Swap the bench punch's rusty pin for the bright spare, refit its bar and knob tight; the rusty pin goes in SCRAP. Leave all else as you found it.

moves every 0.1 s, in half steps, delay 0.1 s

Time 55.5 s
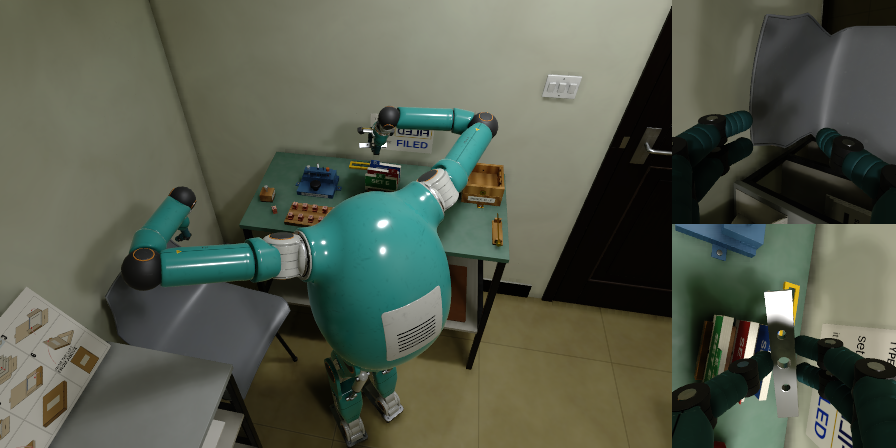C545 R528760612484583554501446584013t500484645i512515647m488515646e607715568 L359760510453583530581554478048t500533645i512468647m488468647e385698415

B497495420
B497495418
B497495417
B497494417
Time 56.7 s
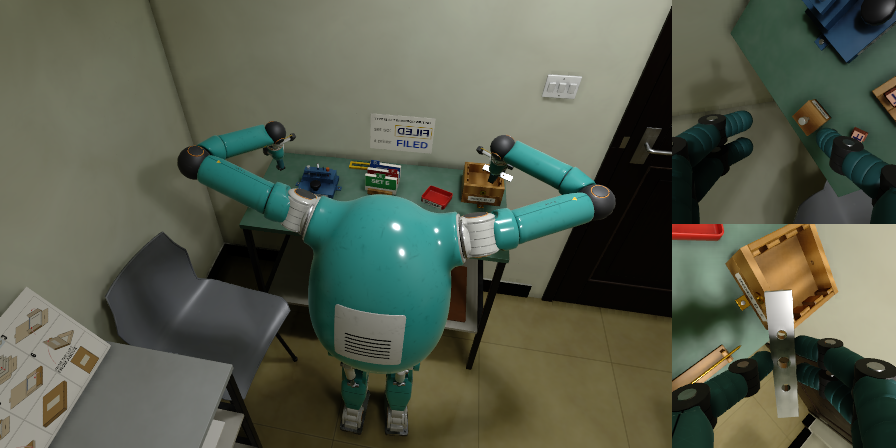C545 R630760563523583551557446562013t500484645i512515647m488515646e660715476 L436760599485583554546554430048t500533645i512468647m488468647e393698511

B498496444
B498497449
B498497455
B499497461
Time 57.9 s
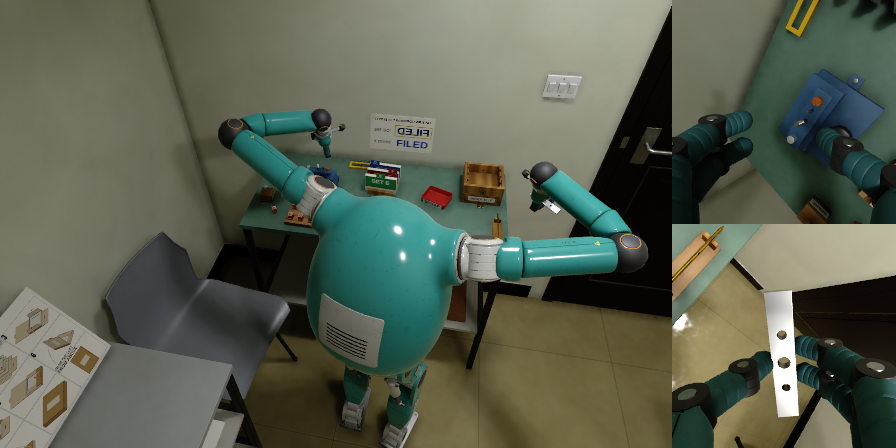C545 R655760528536583543571446544013t500484645i512514647m488515647e660715433 L478760615500583556526554420048t500533645i512468647m488468647e415698544

hold
hold
L500500500501498498500t500499500i500501500m500501500
L499502502497486492500t500491500i500509500m500509500
L499504502493474484500t500488500i500512500m500512500
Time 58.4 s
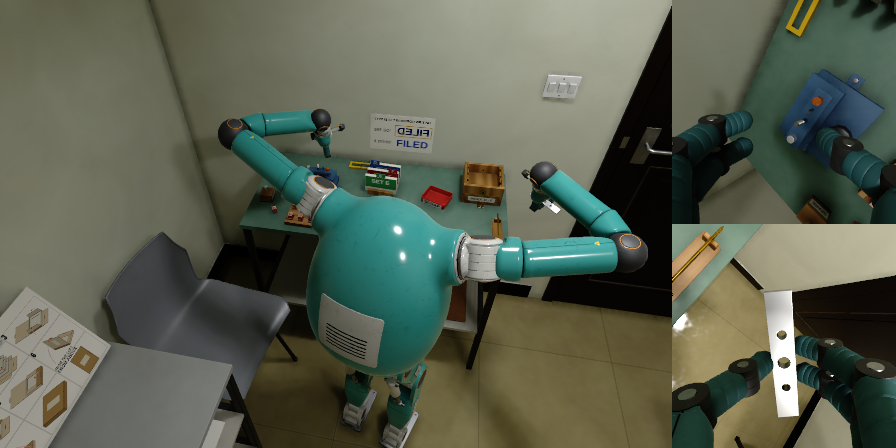C545 R655760528536583543571446544013t500484645i512514647m488515647e660715433 L478760615500583556526555420048t500533645i512468647m488468647e415698544

L500504504492464477500t500494500i500504500m500504500
L500504506492456473500t500493498i500506498m500506498
L500506504490454472500t500497500i500503500m500503500
L500506504490454472500t500493498i500506499m500506499
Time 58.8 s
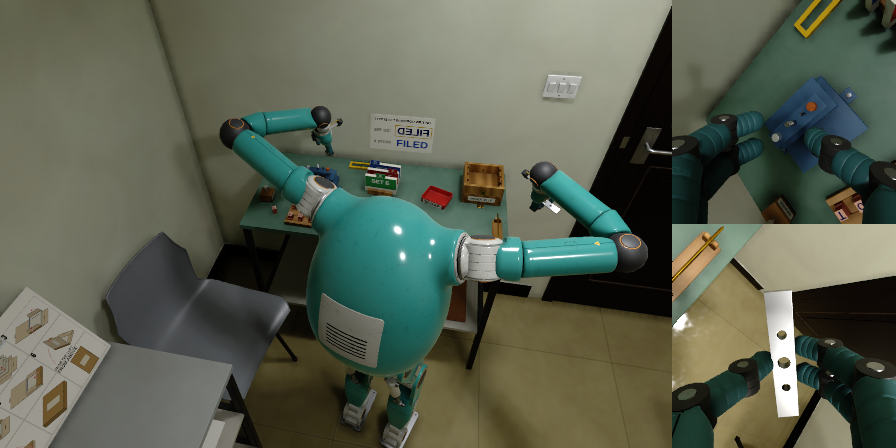C545 R655760528536583543571446544013t500484645i512514647m488515647e660715433 L478761616499586551554543428030t500524645i512477646m488477646e416699546

L500506506491452475500t500486495i500512497m500512497
L500506506490452477500t500500501i500501501m500501501
L500508504490452477500i500498501m500498501
L500508504492452477500
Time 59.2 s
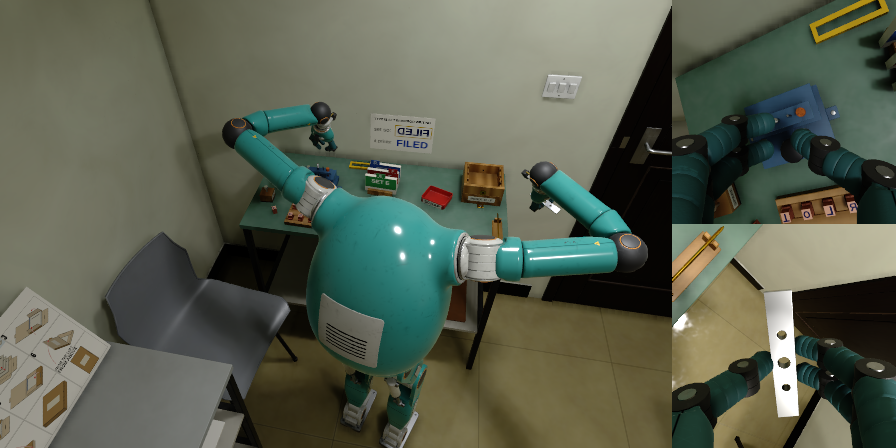C545 R655760528536583543571446544013t500484645i512514647m488515647e660715433 L478762617500590544583525450011t500513642i512486645m488486645e417700548

L498506506491450479500
L498506506489450480500
L500508504490450481500
L500510504490450481500
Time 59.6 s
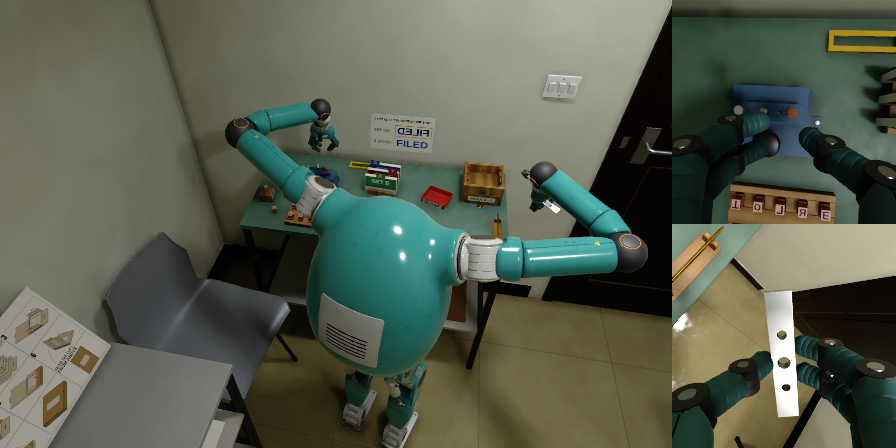C545 R655760528536583543571446544013t500484645i512514647m488515647e660715433 L477764618500592538597509480022t500520646i512481646m488481646e419702551

L500510504490450483500
L500508506492450484500
L500508506491448485500
L500510506491448485500
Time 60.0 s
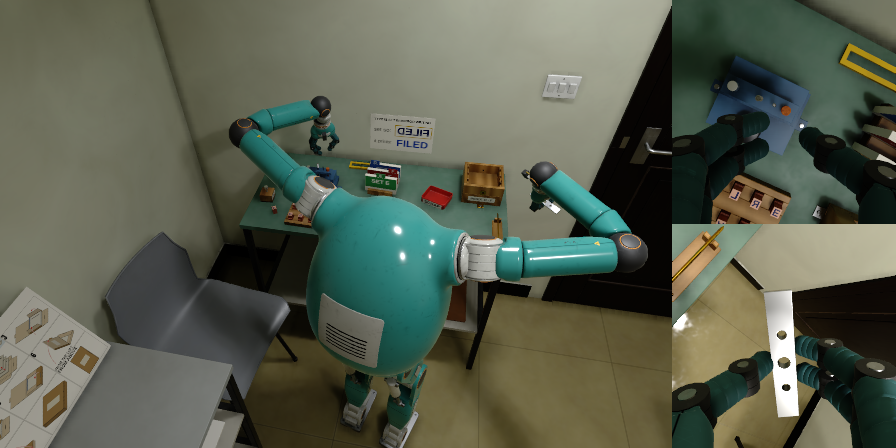C545 R655760528536583543571446544013t500484645i512514647m488515647e660715433 L478766619500595530597493522022t500520646i512481646m488481646e420704553

L500512504490448487500e510502513
L498510504490448487500
L500510504490448487500
L500514506491448490500
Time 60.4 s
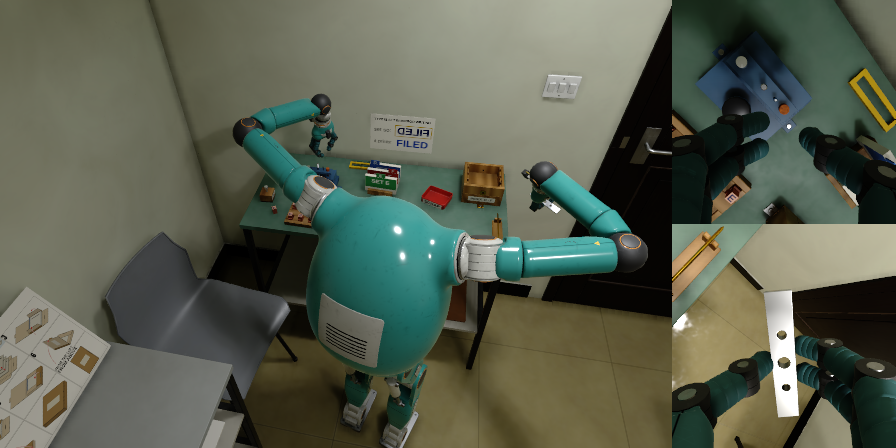C545 R655760528536583543571446544013t500484645i512514647m488515647e660715433 L477768619500597523583487555022t500520646i512481646m488481646e423705556

L500514506490448492500
L498514504490448492500
L498514504490446492500
L500516504490446494500
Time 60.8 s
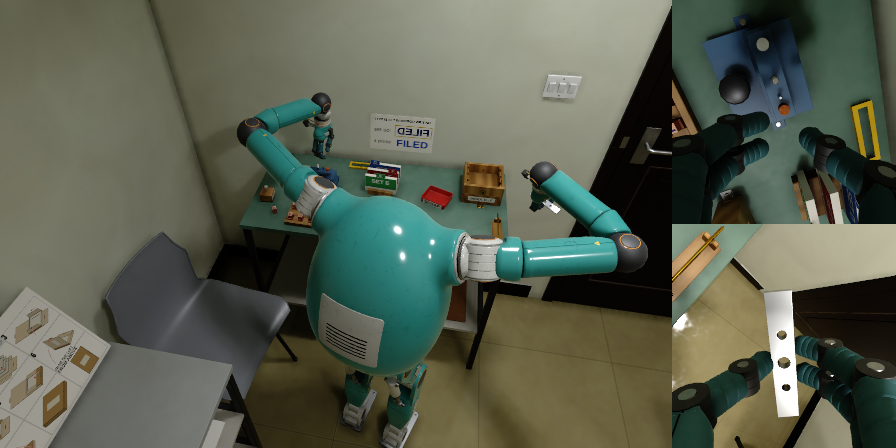C545 R655760528536583543571446544013t500484645i512514647m488515647e660715433 L477771621500599515549487586022t500520646i512481646m488481646e425707559

L500520504491446496500
L500522504491446496500
L498526504491448496500
L498530504490450498500
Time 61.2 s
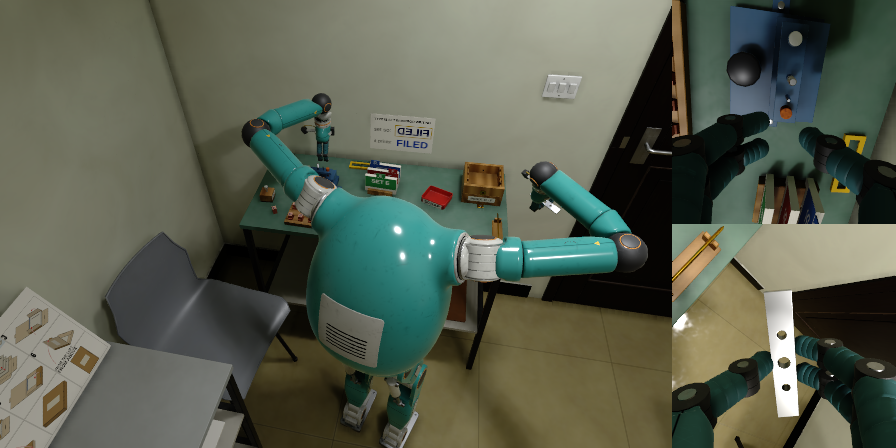C545 R655760528536583543571446544013t500484645i512514647m488515647e660715433 L477776621500600507510493599022t500520646i512481646m488481646e428710562

L499530502492458499500
L501528503496468500500
L499518502497482501500
L500506500
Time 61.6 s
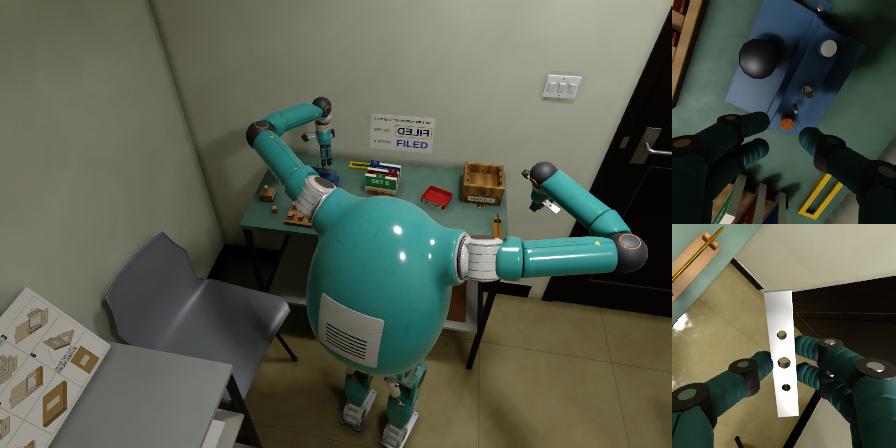C545 R655760528536583543571446544013t500484645i512514647m488515647e660715433 L477782622500600500478500598022t500520646i512481646m488481646e431714564

hold
hold
L505514509
L511530515
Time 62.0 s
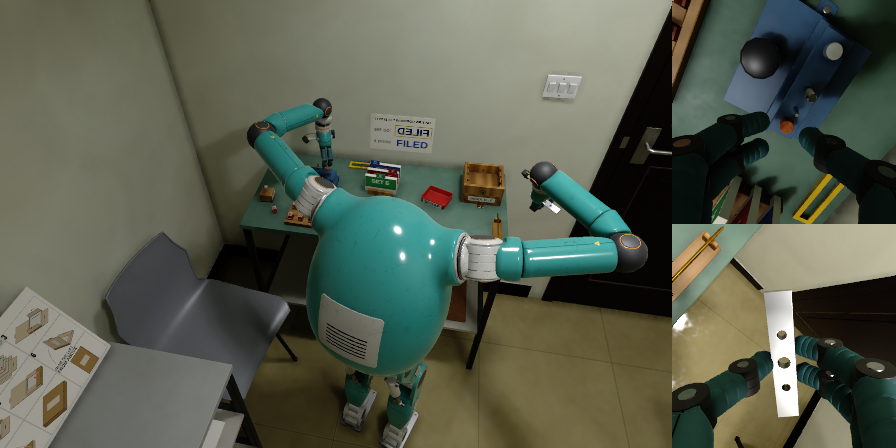C545 R655760528536583543571446544013t500484645i512514647m488515647e660715433 L477783622500600500475500597022t500520646i512481646m488481646e431714564

L511536511
L505530504e507506505
L499524502
L498516499
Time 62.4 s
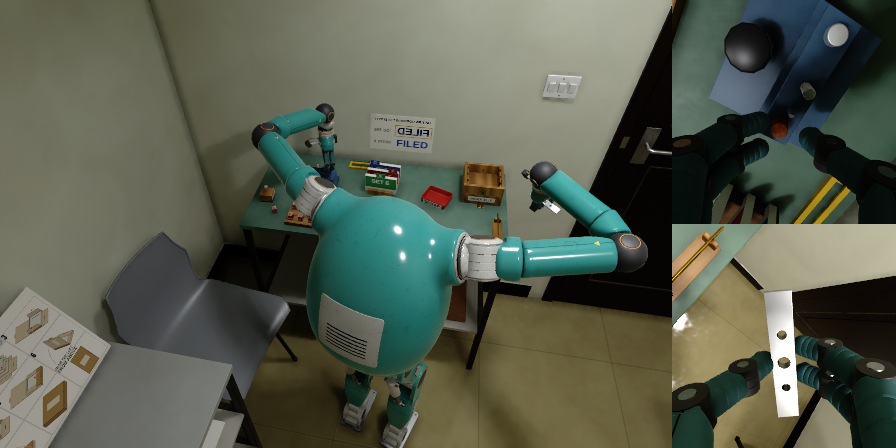C545 R655760528536583543571446544013t500484645i512514647m488515647e660715433 L479790624499600500476500597022t500520646i512481646m488481646e434717566

L500508500
hold
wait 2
Lt500495500i500505500m500505500
hold
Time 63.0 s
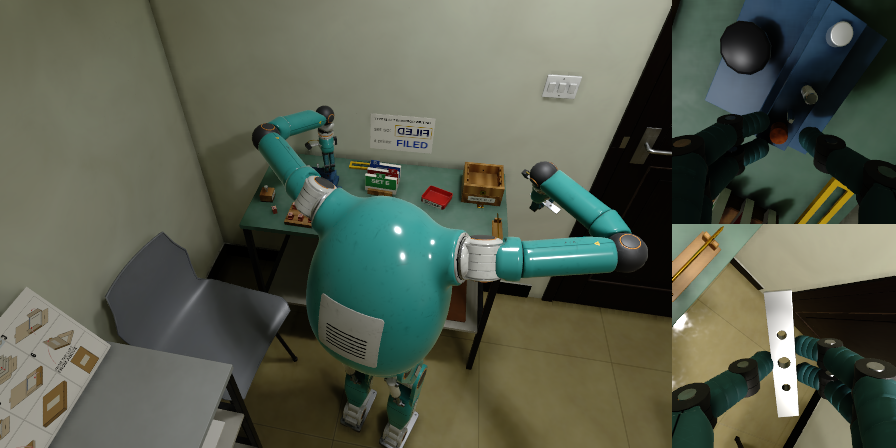C545 R655760528536583543571446544013t500484645i512514647m488515647e660715433 L479792624500600500476500597022t500520646i512481646m488481646e434718567

Lt500495500
Lt500495500i500505500m500505500
Lt500495500i500505500m500505500
Lt500495500i500505500m500505500
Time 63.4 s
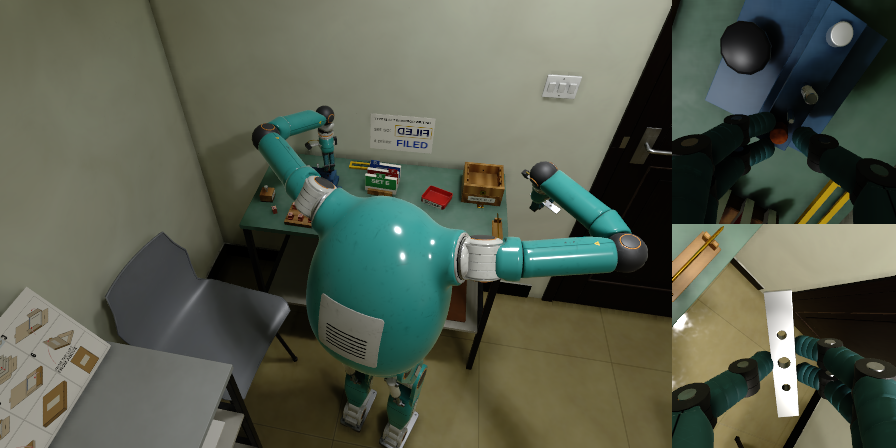C545 R655760528536583543571446544013t500484645i512514647m488515647e660715433 L479792624500600500476500597012t500515646i512486646m488486646e434718567

Lt500495500i500505500m500505500
Lt500499500i500500499m500505500
Lt500497498i500503499m500502499
Lt500494497i500505498m500503498
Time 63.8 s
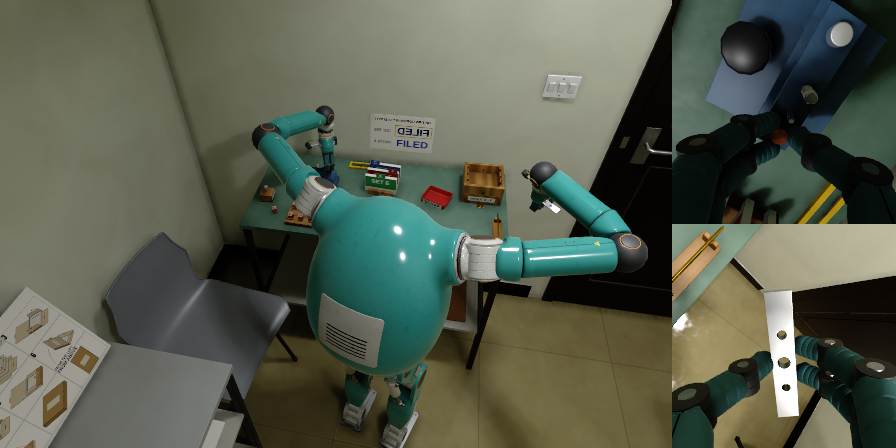C545 R655760528536583543571446544013t500484645i512514647m488515647e660715433 L479792624500600500476500597005t500511646i512489647m488490647e434718567

Lt500495498i500504499m500501499
Lm500503499
hold
hold
L500492500
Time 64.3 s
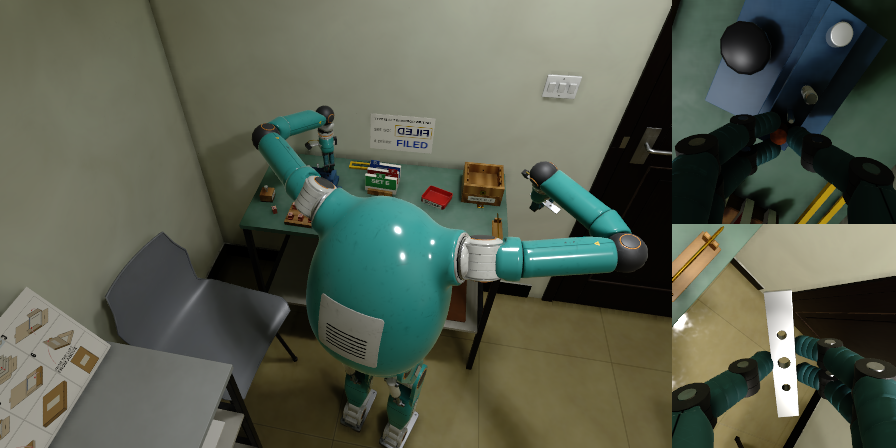C545 R655760528536583543571446544013t500484645i512514647m488515647e660715433 L479792624500600500476500597004t500510646i512489647m488490647e434718567

L500478500
L500466500
L500462500
L500464500
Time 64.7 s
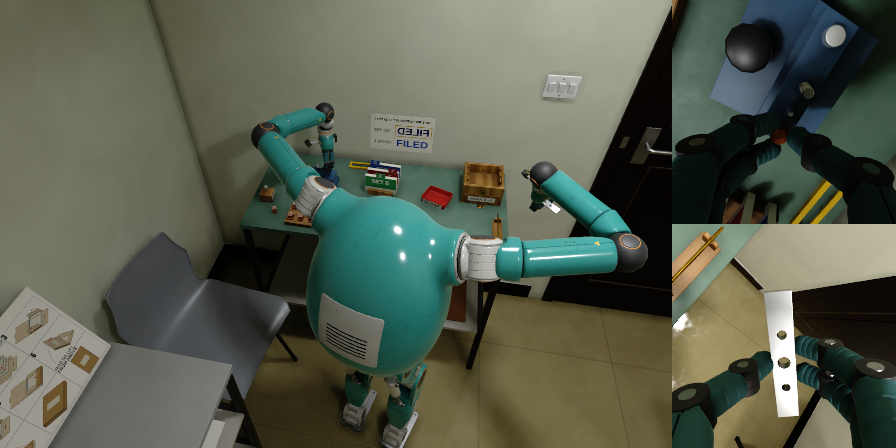C545 R655760528536583543571446544013t500484645i512514647m488515647e660715433 L479788624500600500476500597004t500510646i512489647m488491647e433716566

L500464500
L500462500
Ri500490496 L500464500
L500466500
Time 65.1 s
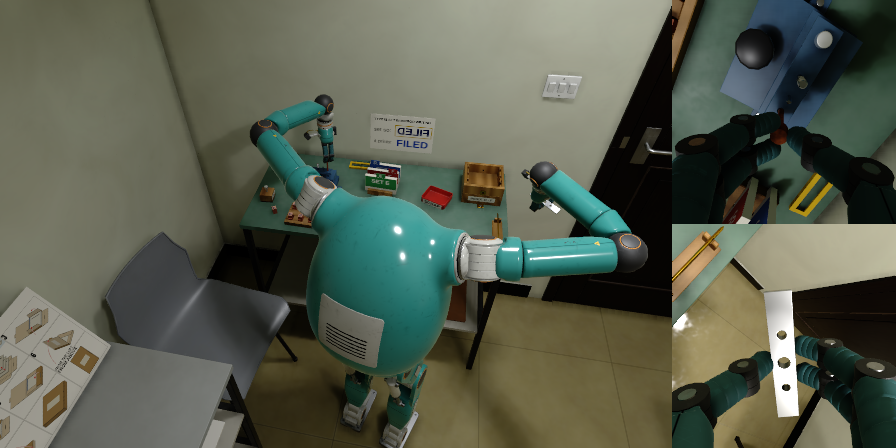C545 R655760528536583543571446544013t500484645i512514647m488515647e660715433 L479779624500600500476500597004t500510646i512489647m488491647e433713566

L500466500
L500474500
hold
hold
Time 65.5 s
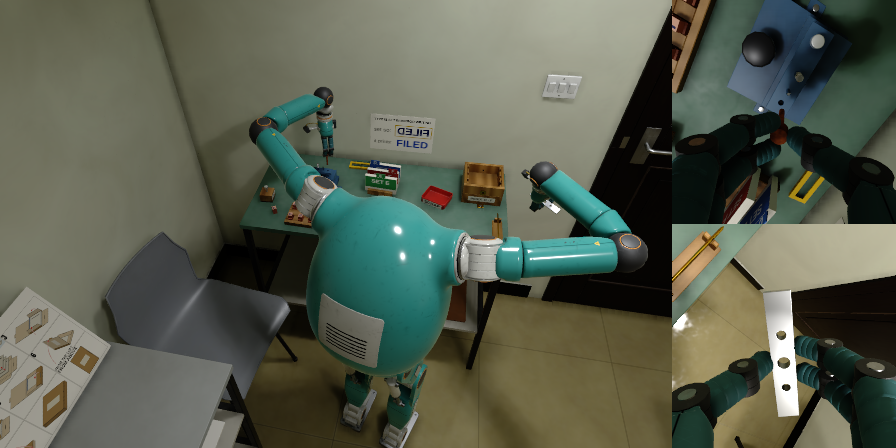C545 R655760528536583543571446544013t500484645i512514647m488515647e660715433 L479773624500600500476500597004t500510646i512489647m488491647e433711565

hold
L503484499503512499500
L508470497505522498500
L520468493508530497500
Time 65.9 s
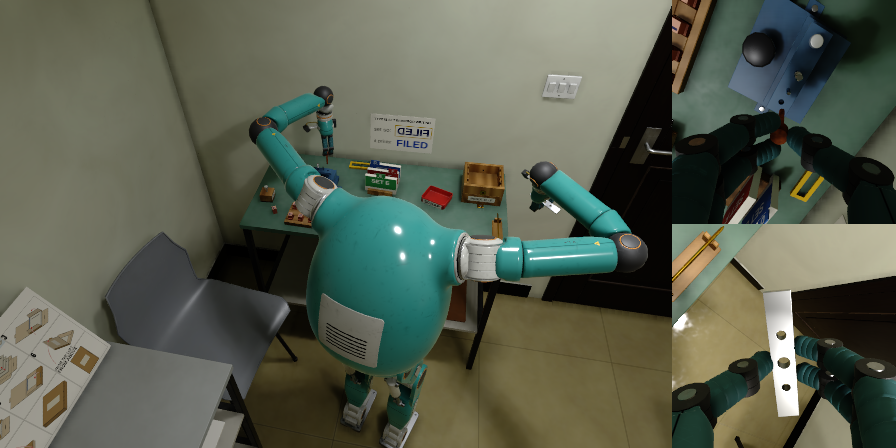C545 R655760528536583543571446544013t500484645i512514647m488515647e660715433 L479771624500600501479499598004t500510646i512489647m488491647e433711565

L530474491507536499500
L537480489507538499500
L545488486507536499500
L548496483509536499500
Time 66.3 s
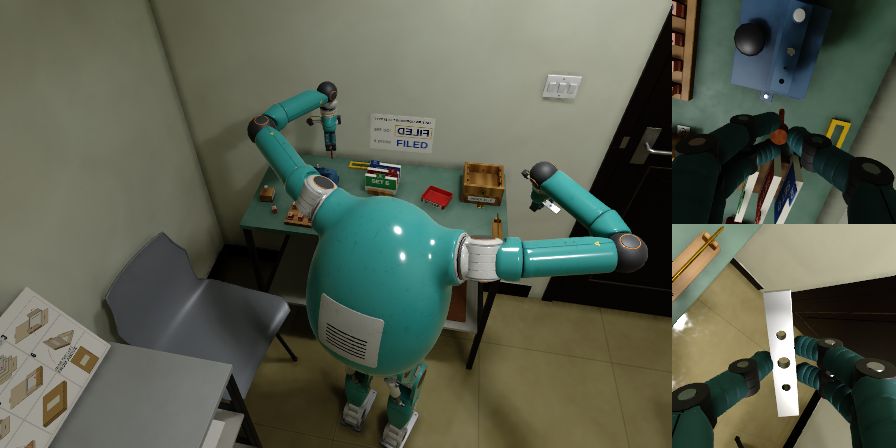C545 R655760528536583543571446544013t500484645i512514647m488515647e660715433 L485765622502600506504494600003t500510646i512489647m488491647e432709564

L551500482509538499500
L552502483509538499500
L554502483509536499500
L552502484511536500500e516498509
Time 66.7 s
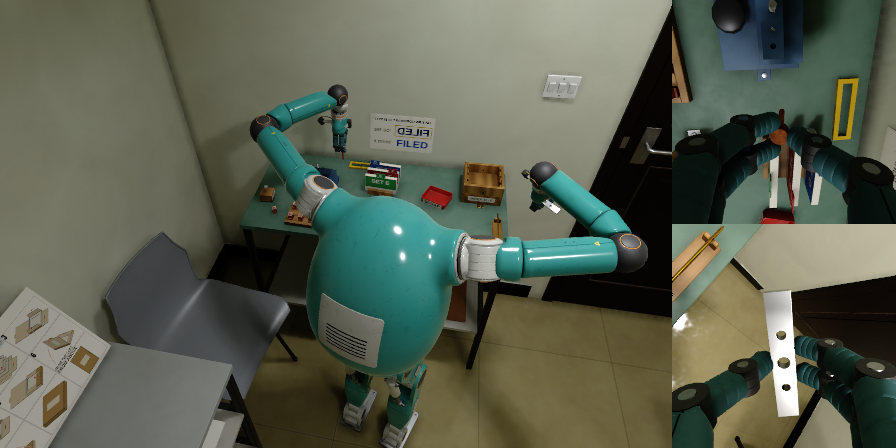C545 R655760528536583543571446544013t500484645i512514647m488515647e660715433 L496765618505599512532487594003t500510646i512489647m488491647e434709566

L552502483510536502500e518496509
L552500483510536502500
L552504483509536504500
L554498483512536503500
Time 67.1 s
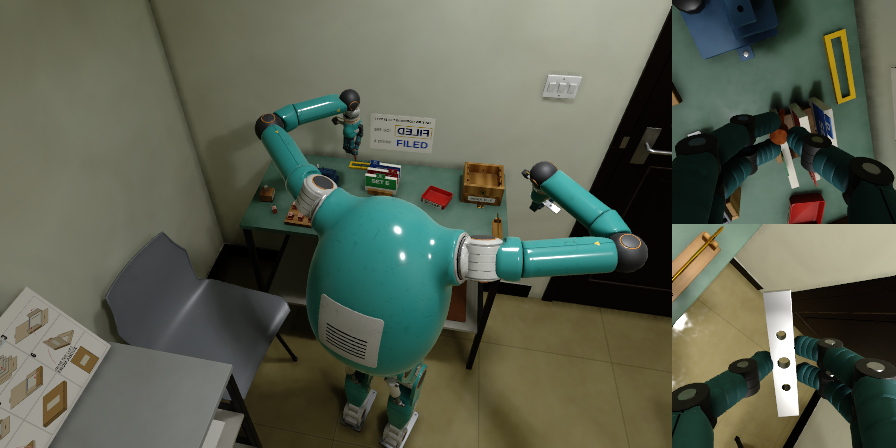C545 R655760528536583543571446544013t500484645i512514647m488515647e660715433 L508765615508598518557481580003t500510646i512489647m488491647e438710568

L552502483512536503500
L551502482511536505500
L552502483511536505500
L552502483512534507500
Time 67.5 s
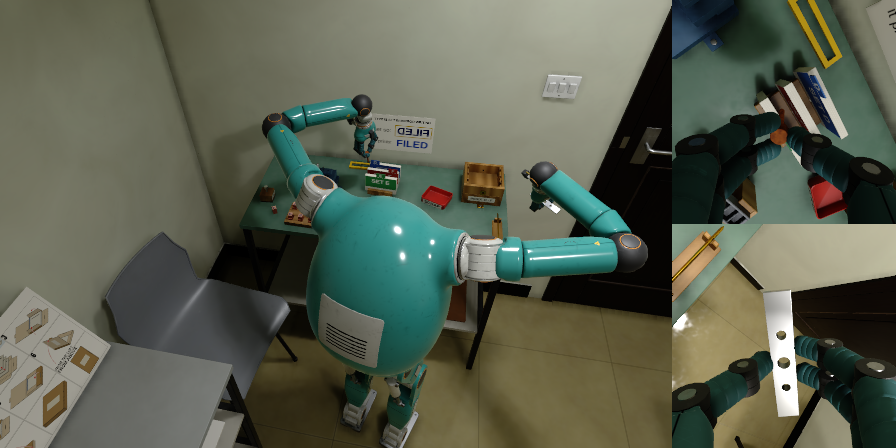C545 R655760528536583543571446544013t500484645i512514647m488515647e660715433 L520765611511597524577477560003t500510646i512489647m488491647e444711571

L552502483512534507500
L554500483512536507500
L552502483512536507500
L552502483512534507500
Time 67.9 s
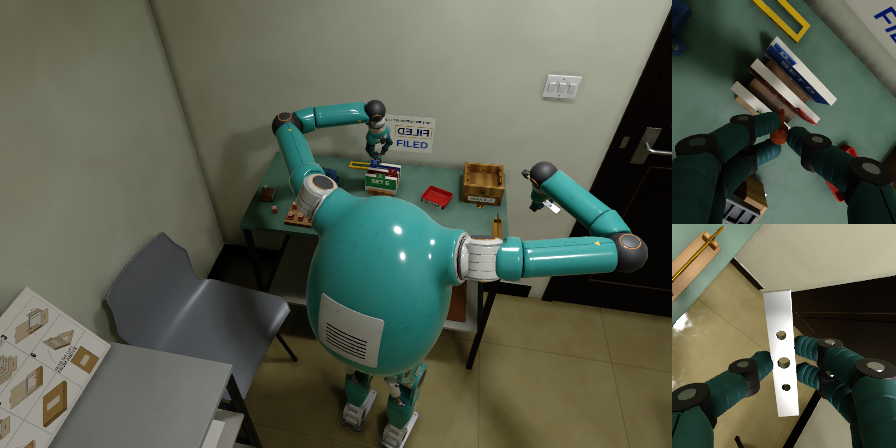C545 R655760528536583543571446544013t500484645i512514647m488515647e660715433 L530766608512595529589477538003t500510646i512489647m488491647e451713574

L552502483512534507500
L552502483514534508500
L552502483513534510500
L552500483513534510500e545496507
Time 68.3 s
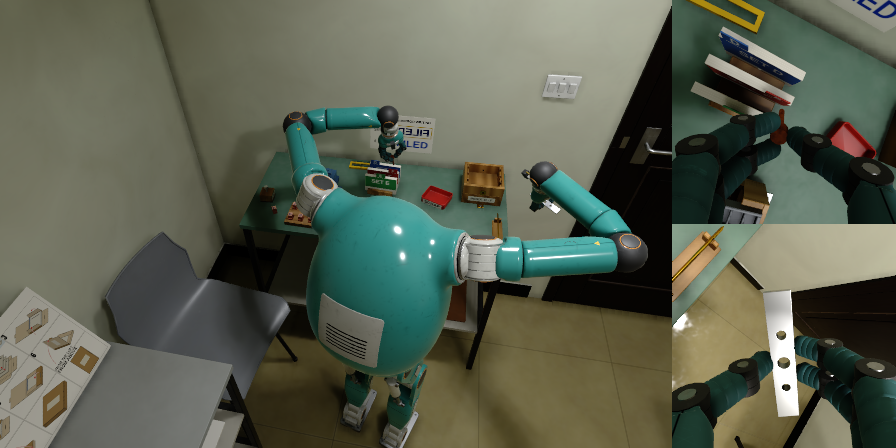C545 R655760528536583543571446544013t500484645i512514647m488515647e660715433 L543766604515592536598481507003t500510646i512489647m488491647e460714577

L552502484513534510500e545494507
L552500483515534511500
L552502483514534512500
L554498483514532512500
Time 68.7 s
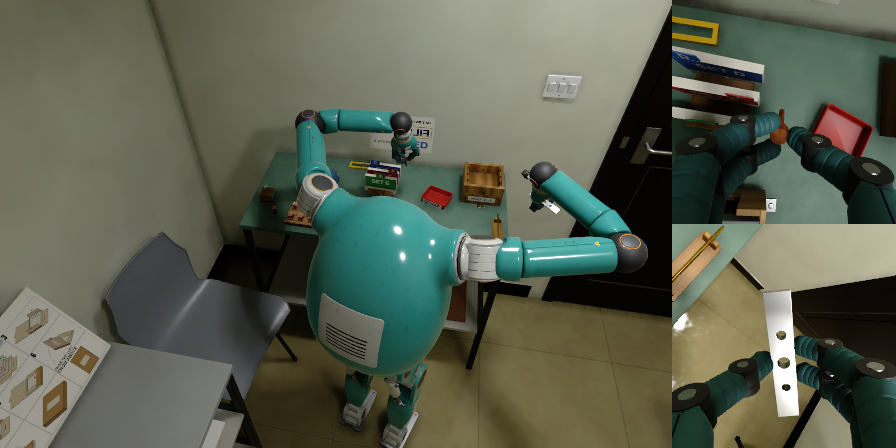C545 R655760528536583543571446544013t500484645i512514647m488515647e660715433 L555767600518590541598490480003t500510646i512489647m488491647e470714579

L552502483514532512500
L552504483514532512500
L550504484514532512500
L550506484516532513500
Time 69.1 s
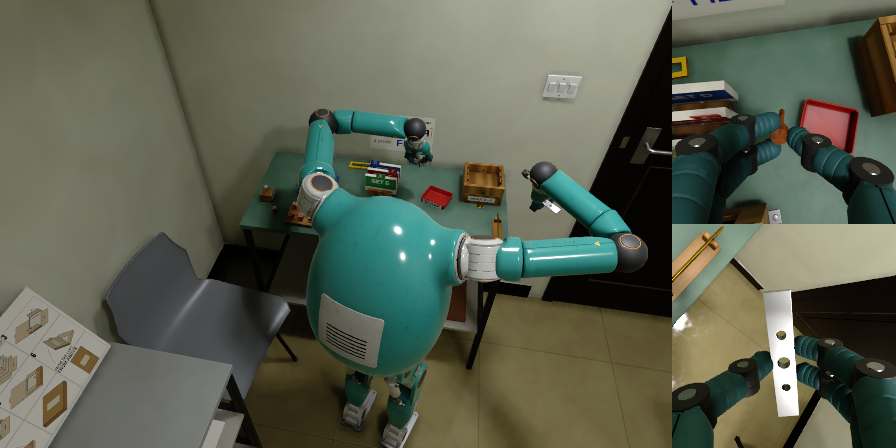C545 R655760528536583543571446544013t500484645i512514647m488515647e660715433 L566767597519587545591501459003t500510646i512489647m488491647e481713579

L547512485516532513500
L543518485515532515500
L538524487515530515500
L535532488515530515500
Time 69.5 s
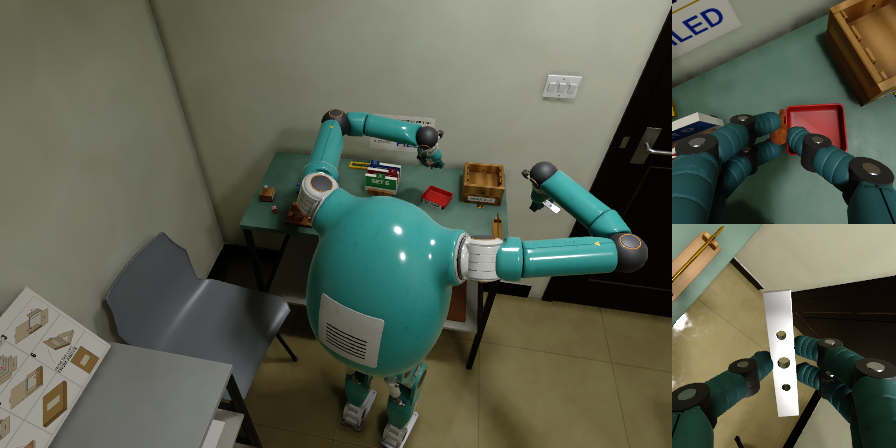C545 R655760528536583543571446544013t500484645i512514647m488515647e660715433 L576769594522583551578516439003t500510646i512489647m488491647e491714578

L528540490517530516500
L521552491517530516500
L514562493515528515500
L506560496514522514500
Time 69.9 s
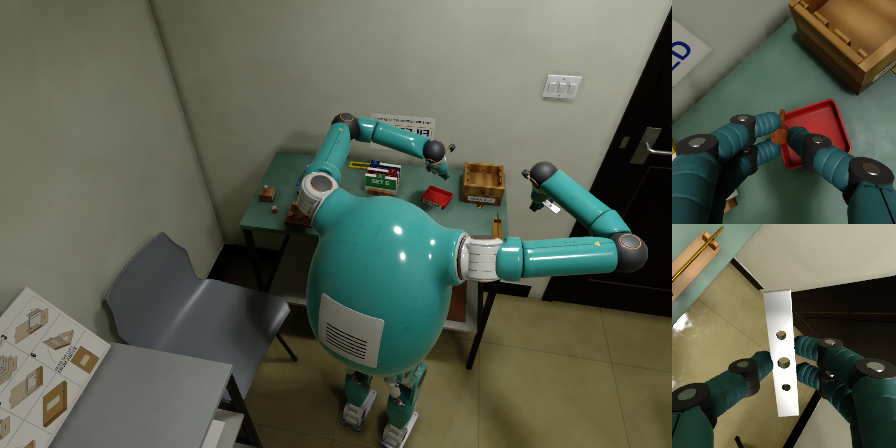C545 R655760528536583543571446544013t500484645i512514647m488515647e660715433 L584778591525579556557536426003t500510646i512489647m488491647e498717576

L502548501511516511500
L500526500504510506500
hold
hold
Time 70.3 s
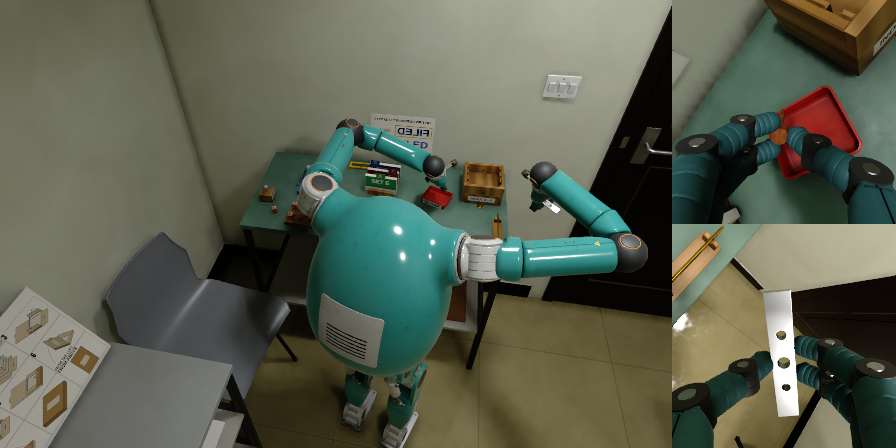C545 R655760528536583543571446544013t500484645i512514647m488515647e660715433 L585788591526577559543545422003t500510646i512489647m488491647e501722576

hold
L499520497
L498542495
L498550495
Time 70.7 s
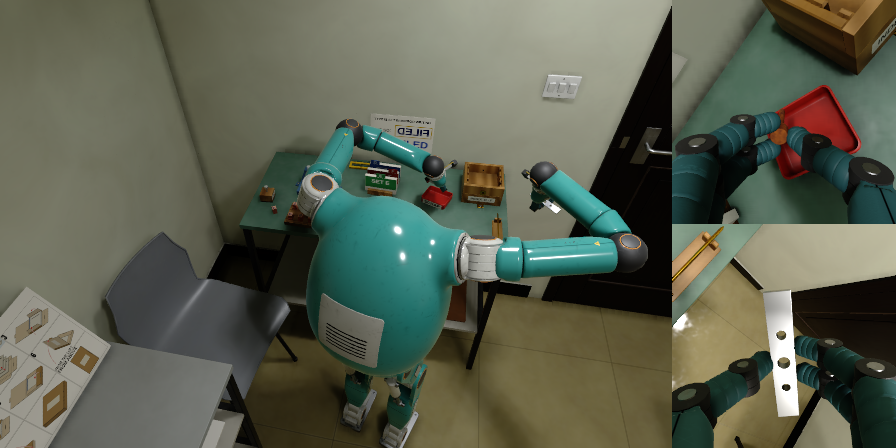C545 R655760528536583543571446544013t500484645i512514647m488515647e660715433 L585788591526577559543545422003t500510646i512489647m488491647e501723576

L499544497
L501538498
L499532497
L498518499
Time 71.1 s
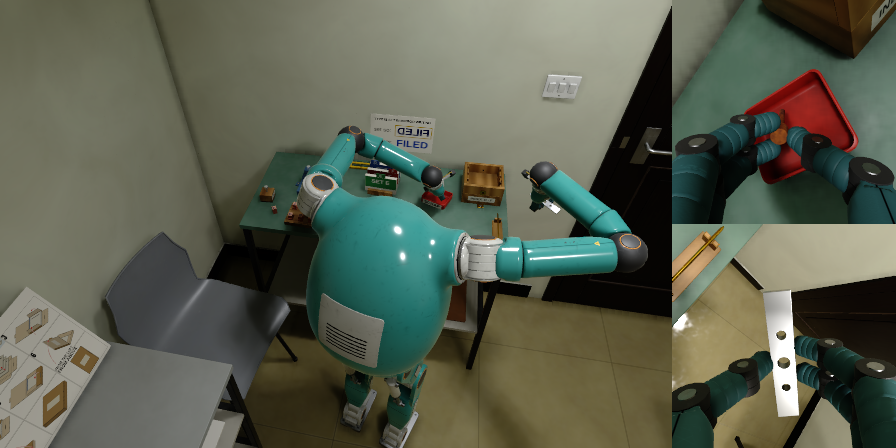C545 R655760528536583543571446544013t500484645i512514647m488515647e660715433 L585800590526577559543545422003t500510646i512489647m488491647e502729575

L499506502
hold
hold
Lt500498499
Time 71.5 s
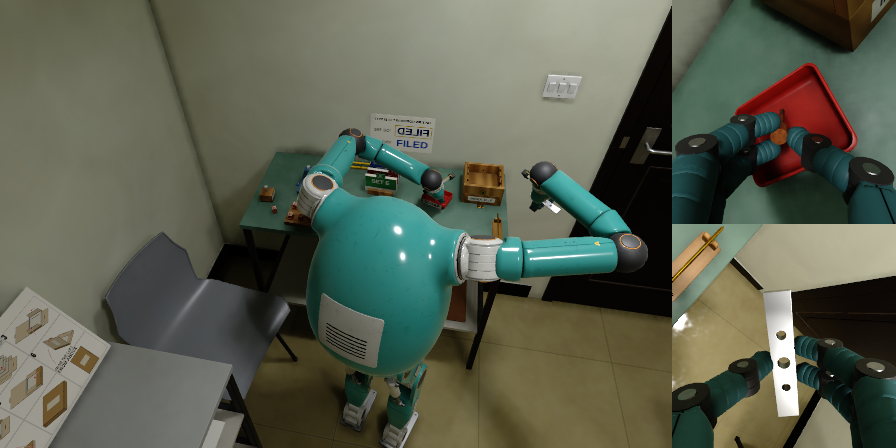C545 R655760528536583543571446544013t500484645i512514647m488515647e660715433 L585802590526577559543545422003t500510646i512489647m488491647e502730575

Lt500499500i500501500m500501500
L500500500500498500500t500501500i500499500m500499500
Lt500502500i500497500m500497500
Lt500503500i500496500m500496500
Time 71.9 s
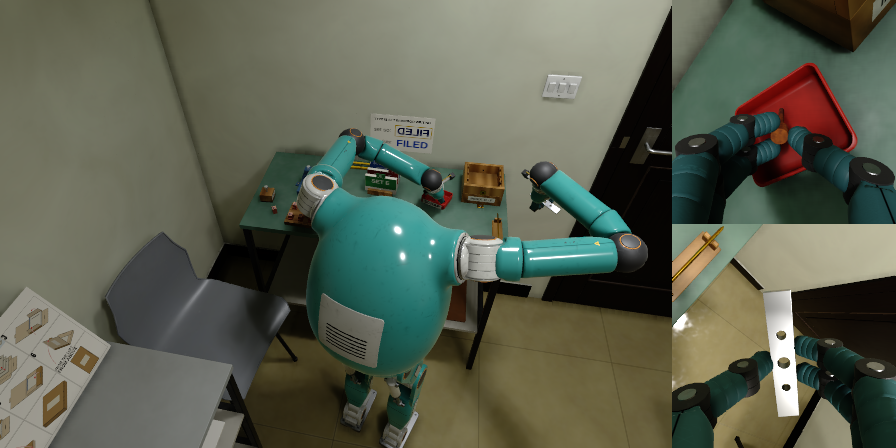C545 R655760528536583543571446544013t500484645i512514647m488515647e660715433 L585802590525577559544545422005t500511646i512489647m488490647e502730575

Lt500504500i500495500m500495500
Lt500508500i500493500m500492500
L499496497
L494474489e497478501
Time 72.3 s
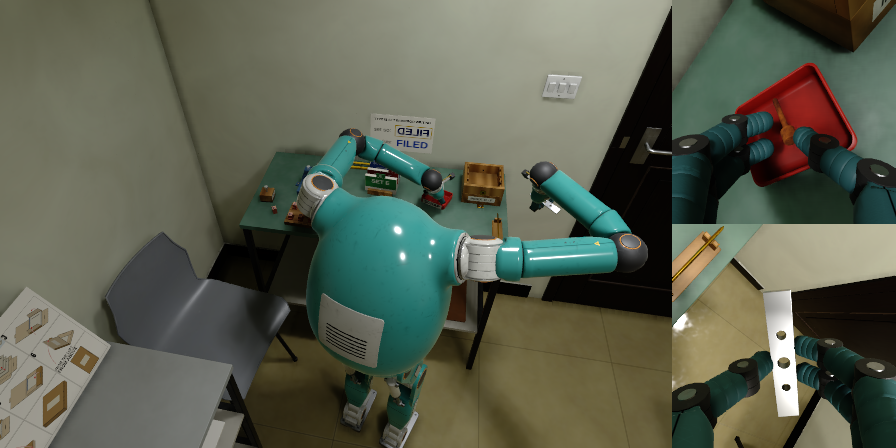C545 R655760528536583543571446544013t500484645i512514647m488515647e660715433 L585802590525577559544545422017t500517646i512483647m488484647e503730575

L490448481i500499500
L494422483495494496500
L491410490488488493500
L474406500484482491500
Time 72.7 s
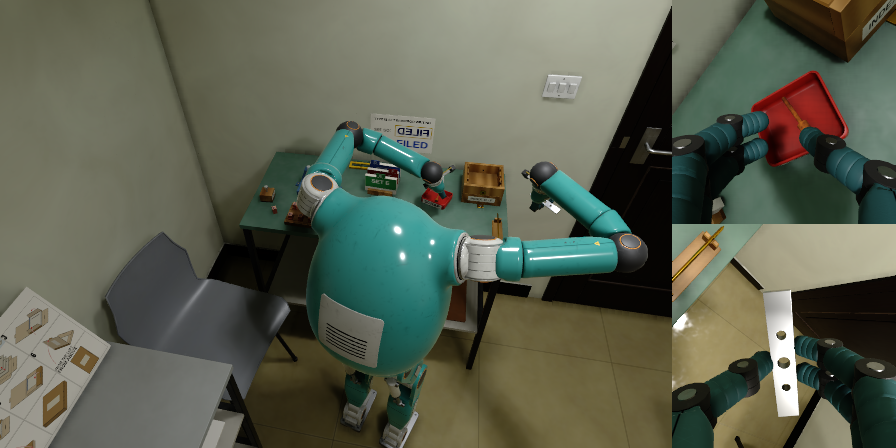C545 R655760528536583543571446544013t500484645i512514647m488515647e660715433 L583789586525578558547542423023t500521646i512480647m488480647e501724575

L450418506481478492500
L423448509481478492500
L402476512481478492500
L393494514483478493500
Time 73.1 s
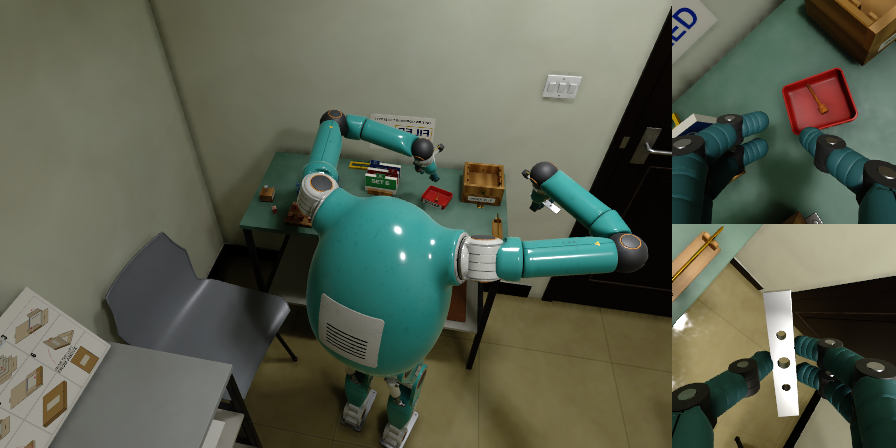C545 R655760528536583543571446544013t500484645i512514647m488515647e660715433 L573775587523583551559530425023t500521646i512480647m488480647e488714578

L393498514483478493500
L393498514483478493500e392484488
L393498513484478496500e394480480
L393498513484478496500e397482471
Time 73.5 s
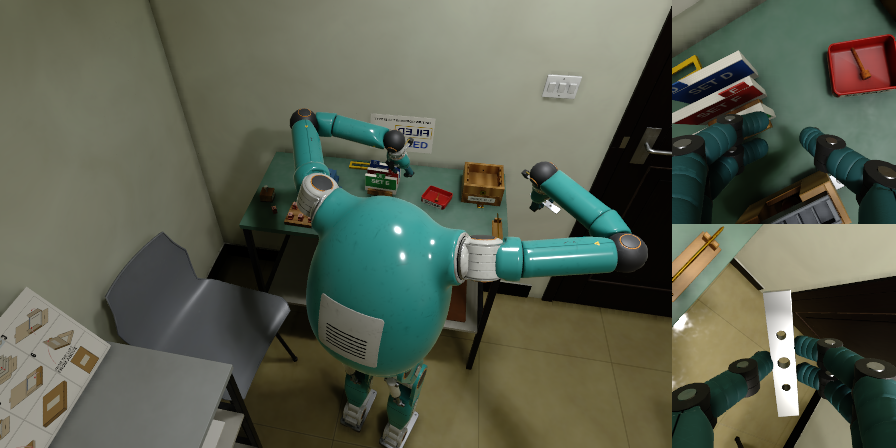C545 R655760528536583543571446544013t500484645i512514647m488515647e660715433 L546774591519588543574516435023t500521646i512480647m488480647e464712578

L393498514484478496500e398482463
L393500514484478496500e405482457
L393498513486478497500e410480450
L393498513486478497500e415478444
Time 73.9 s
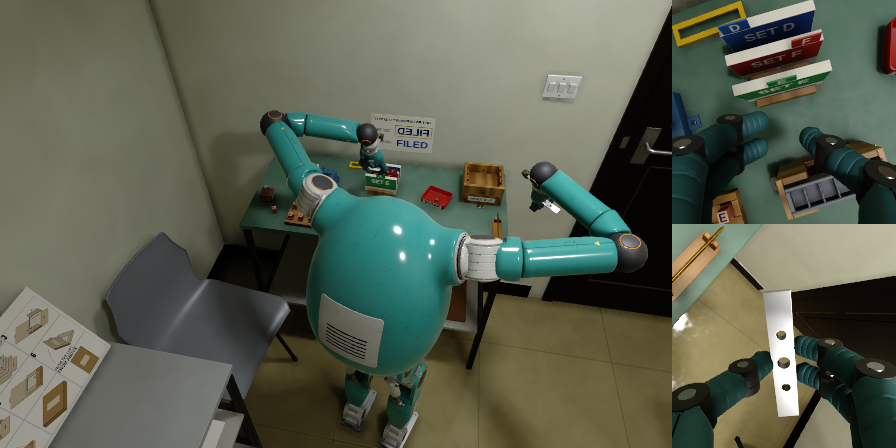C545 R655760528536583543571446544013t500484645i512514647m488515647e660715433 L522774593516592536584506447023t500521646i512480647m488480647e442708570

L393496514486476497500
L393500514486476498500
L394498515486478498500
L395498513486478498500
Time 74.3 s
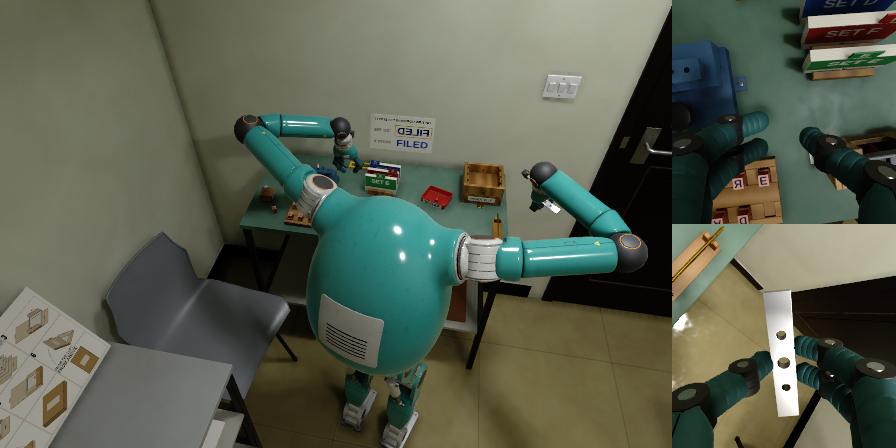C545 R655760528536583543571446544013t500484645i512514647m488515647e660715433 L498773596512595528593499462023t500521646i512480647m488480647e424703556

L393498513485476500500
L393496514487476501500
L393498514487476501500
L393498513487476501500
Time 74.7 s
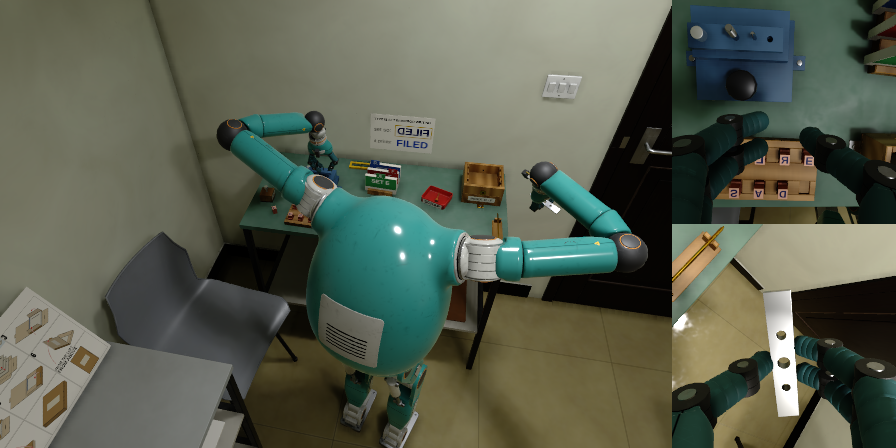C545 R655760528536583543571446544013t500484645i512514647m488515647e660715433 L478773599509597521597496477023t500521646i512480647m488480647e414698543

L393498513488476502500
L393498514488476502500
L393498514488476502500e488498476
L393498513488476504500
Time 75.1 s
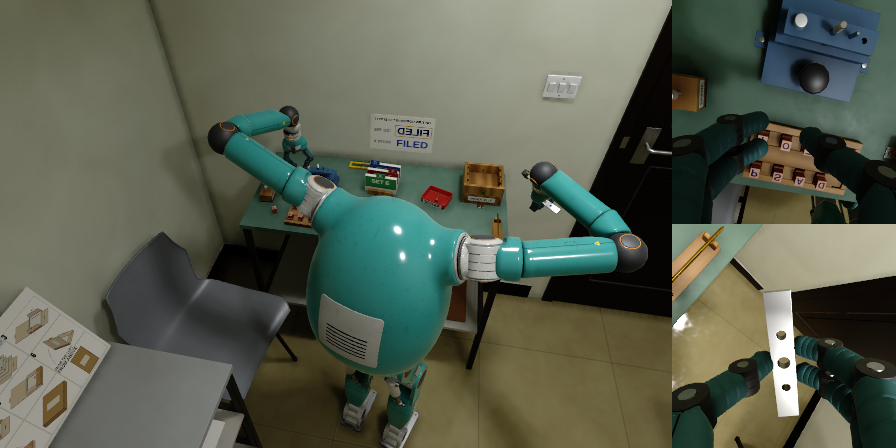C545 R655760528536583543571446544013t500484645i512514647m488515647e660715433 L451773602505599512600495498023t500521646i512480647m488480647e410695534

L393498513488476504500
L395504513490476504500
L401512514490478504500
L423534509491482505500
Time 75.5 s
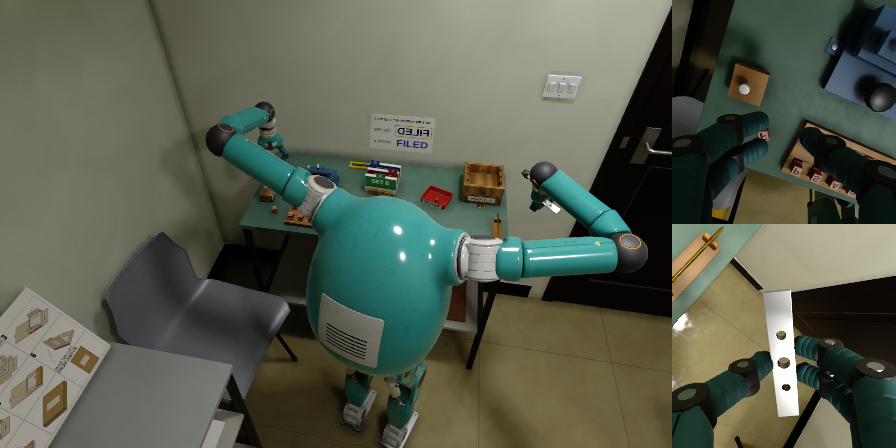C545 R655760528536583543571446544013t500484645i512514647m488515647e660715433 L428773605502600504599497517023t500521646i512480647m488480647e409695532

L448556507496488505500
L475562503
L493554501500498500500
L498530499
